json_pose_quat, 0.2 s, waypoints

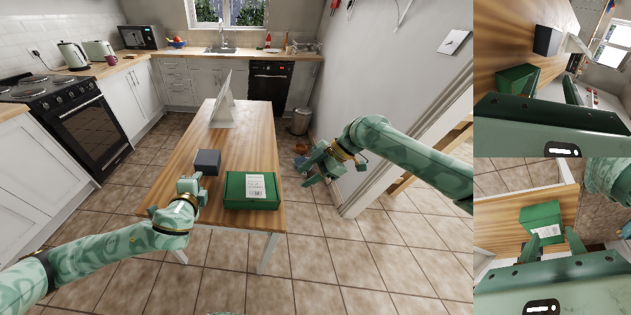R 517 -181 190, 1 46 -89, -100 -5 -4, 50. L 464 160 186, 89 5 -44, 44 2 90, 44. Base. Camera 158 8 595, 73 7 -68, 10 -100 0
{"right": {"position": [0.517, -0.181, 0.190], "rotation": [0.178, -0.708, 0.665, 0.160], "gripper": 0.050}, "left": {"position": [0.464, 0.160, 0.186], "rotation": [0.361, 0.583, 0.618, 0.384], "gripper": 0.044}, "base": [0.000, 0.000, 0.000]}

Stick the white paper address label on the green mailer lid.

{"right": {"position": [0.517, -0.190, 0.199], "rotation": [0.177, -0.708, 0.664, 0.160]}, "left": {"position": [0.464, 0.175, 0.203], "rotation": [0.361, 0.582, 0.618, 0.385]}}
